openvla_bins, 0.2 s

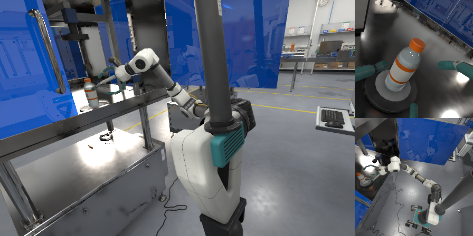R -403 -168 915, -84 32 43, 31 -38 87, 98, tips 0 -56 199, 48 27 199, -48 27 199. Base. Camera 771, -7 -92 -38

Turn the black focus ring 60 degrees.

147 111 149 137 136 150 127 128 130 128 126 127 128 130 127 128 128 128 128
